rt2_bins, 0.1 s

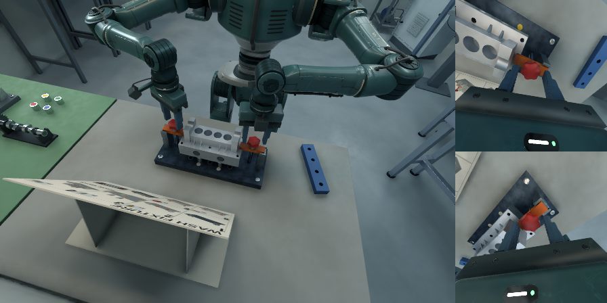R 422 -181 149, 1 1 -100, -50 -87 -1, 50. L 422 79 147, 0 0 -100, -22 98 0, 50. Base. Camera 863 77 618, -62 -11 -78, -24 97 6

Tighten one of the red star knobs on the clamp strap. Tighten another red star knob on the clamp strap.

0 130 115 136 126 120 135 138 128 138 138 128 128 128 140 128 128 128
